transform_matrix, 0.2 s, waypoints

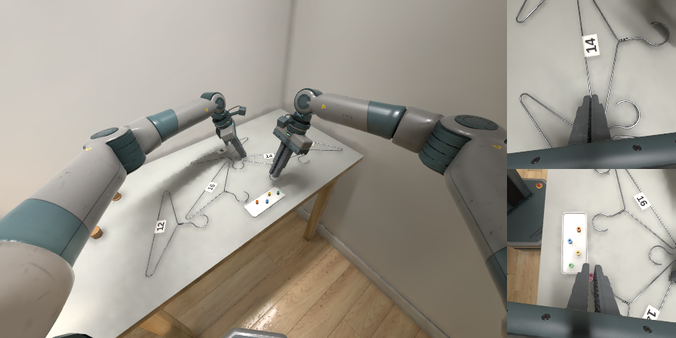R 644 -9 74, -23 31 -92, 80 60 0, 9. L 797 128 16, 9 -36 -93, -97 -24 0, 1. Base. Camera 138 9 589, 70 8 -71, 11 -99 0
right matrix: -0.554 0.799 -0.232 0.644 0.736 0.601 0.311 -0.009 0.388 0.002 -0.922 0.074; gripper: 0.009
left matrix: 0.225 -0.970 0.090 0.797 -0.900 -0.243 -0.361 0.128 0.372 0.000 -0.928 0.016; gripper: 0.001
base: 0.000 0.000 0.000

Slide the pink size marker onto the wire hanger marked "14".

right matrix: -0.766 0.602 -0.226 0.657 0.577 0.798 0.172 -0.015 0.284 0.001 -0.959 0.073
left matrix: 0.225 -0.970 0.091 0.797 -0.901 -0.242 -0.361 0.128 0.372 -0.001 -0.928 0.015; gripper: 0.000
